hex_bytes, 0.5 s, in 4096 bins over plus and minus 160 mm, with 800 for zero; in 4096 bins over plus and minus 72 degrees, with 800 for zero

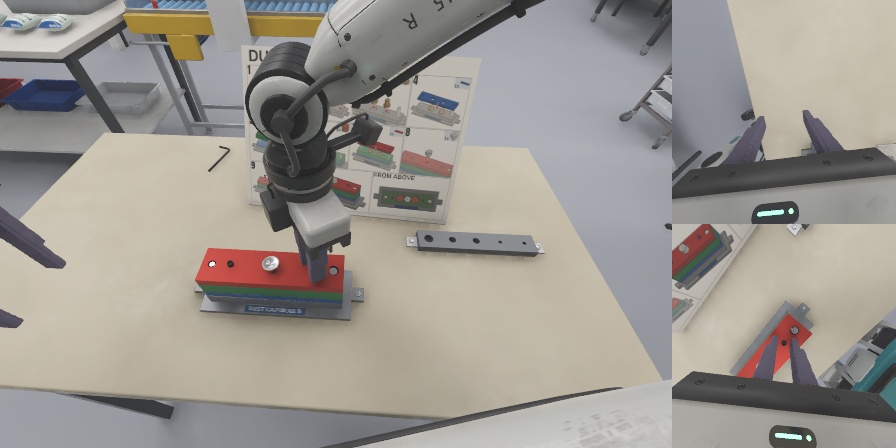R -34 373 225, 0 100 0, 46 0 -89, 22. L -389 336 169, 0 100 0, 6 0 100, 70. Base. Camera 467, 0 77 63, 100 0 0

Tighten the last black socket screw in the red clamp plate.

7FB82A7188008008009B280080080080080080074F800800800
